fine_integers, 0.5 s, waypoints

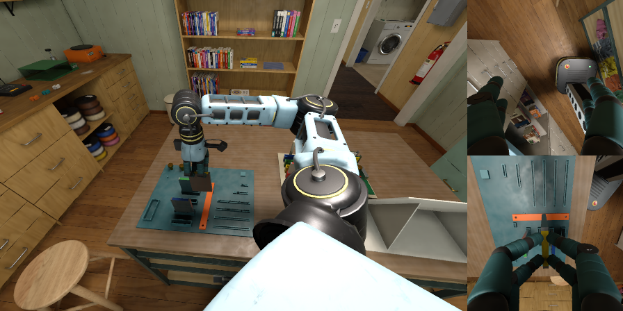R 399 -304 235, 0 1 -100, -50 86 1, 2, tips 19 -10 130, 19 9 131, -19 10 130, -19 -9 130. L 300 358 230, 0 0 -100, 0 -100 0, 112, tips 19 66 131, 19 -66 131, -19 -66 131, -19 66 131. Base. Head -55 44. Camera 100 -67 661, 41 -59 -70, -82 -57 0
39878,-30370,23532,-8167,30275,128,249,1855,-958,12988,1857,911,13068,-1857,986,12994,-1857,-897,13028,29988,35805,22960,31410,-1,30,11170,1857,6610,13104,1857,-6608,13104,-1857,-6608,13104,-1857,6613,13102,0,0,0,-9582,7686

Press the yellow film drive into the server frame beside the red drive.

28956,-49928,23540,-8078,30370,28,0,1855,1616,11376,1857,-2929,10098,-1857,-2628,10251,-1857,2797,10177,29967,35716,23008,31424,-4,53,11170,1857,6610,13104,1857,-6608,13104,-1857,-6608,13104,-1857,6613,13102,-4,-6,1,-9579,7686
